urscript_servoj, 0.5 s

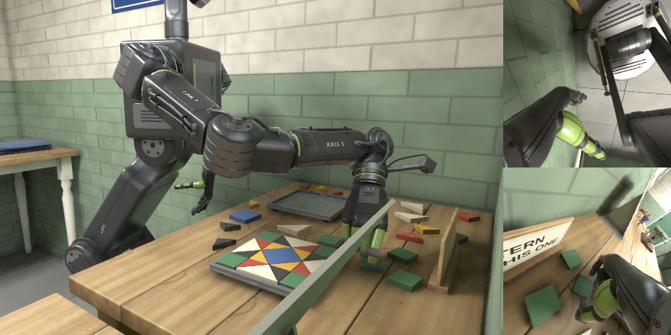R joints 60 29 -68 73 35 -113 128, 537 -295 833, 0 0 -100, -7 -100 0, 28, tips 16 17 107, 16 77 107, 6 43 75, -10 40 66, -22 39 60. L joints -60 3 -2 141 0 -108 26, -62 193 755, -86 -22 -46, -39 -32 87, 96, tips 15 12 123, 21 -106 124, 4 -106 125, -13 -107 122, -28 -104 102. Torso joints 422. Base. Camera 478 -936 1135, -25 95 -21, 97 26 0
servoj([1.0535, 0.5148, -1.1862, 1.2775, 0.6159, -1.9731, 2.2278]) # right
rq_move(180) # right
set_thumb([0.016, 0.017, 0.107]) # right
set_index([0.016, 0.077, 0.107]) # right
set_middle([0.006, 0.043, 0.075]) # right
set_ring([-0.010, 0.040, 0.066]) # right
set_little([-0.022, 0.039, 0.060]) # right
servoj([-1.0523, 0.0485, -0.0387, 2.4621, 0.0000, -1.8820, 0.4540]) # left
rq_move(0) # left
set_thumb([0.015, 0.012, 0.123]) # left
set_index([0.021, -0.106, 0.124]) # left
set_middle([0.004, -0.106, 0.125]) # left
set_ring([-0.013, -0.107, 0.122]) # left
set_little([-0.028, -0.104, 0.102]) # left
set_torso([0.422])
set_base([0.000, 0.000, 0.0000])

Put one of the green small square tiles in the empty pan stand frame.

servoj([1.0221, 0.5028, -1.1881, 1.2396, 0.5960, -1.9195, 2.2330]) # right
set_little([-0.021, 0.039, 0.060]) # right
servoj([-1.0511, 0.0485, -0.0391, 2.4621, -0.0003, -1.8838, 0.4541]) # left
set_base([0.000, 0.000, 0.0001])
